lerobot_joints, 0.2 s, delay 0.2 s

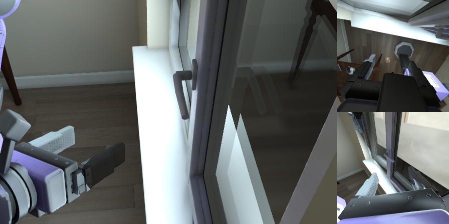R joints 154 70 88 127 102 62 -4, 359 -97 1454, 62 70 -34, 78 -58 23, 83. L joints 163 -3 -36 52 127 155 85, 434 376 1468, 0 0 -100, 0 -100 0, 94. Torso joints 820. Camera 418 -465 1911, 9 68 -73, 99 -11 2
{"right_j1.pos": 153.5, "right_j2.pos": 70.1, "right_j3.pos": 87.6, "right_j4.pos": 127.4, "right_j5.pos": 101.9, "right_j6.pos": 62.4, "right_j7.pos": -4.3, "right_grip.pos": 88, "left_j1.pos": 163.5, "left_j2.pos": -3.5, "left_j3.pos": -35.9, "left_j4.pos": 52.2, "left_j5.pos": 127.3, "left_j6.pos": 155.3, "left_j7.pos": 85.5, "left_grip.pos": 100, "t1.pos": 819.7}

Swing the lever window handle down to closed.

{"right_j1.pos": 154.7, "right_j2.pos": 50.7, "right_j3.pos": 86.6, "right_j4.pos": 130.5, "right_j5.pos": 77.9, "right_j6.pos": 67.8, "right_j7.pos": 8.1, "right_grip.pos": 81, "left_j1.pos": 163.4, "left_j2.pos": -3.4, "left_j3.pos": -35.8, "left_j4.pos": 52.0, "left_j5.pos": 127.0, "left_j6.pos": 155.6, "left_j7.pos": 85.3, "left_grip.pos": 100, "t1.pos": 819.4}
